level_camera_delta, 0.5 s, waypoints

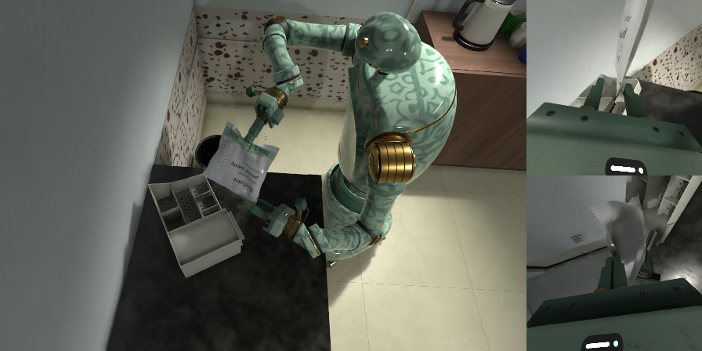R 5 748 565, -50 34 -79, 19 94 28, 2. L 16 868 431, -84 0 54, 42 63 65, 36. Camera 1795, 5 86 51, 100 -6 0

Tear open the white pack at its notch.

R500500500500500500499 L500500500501500499464
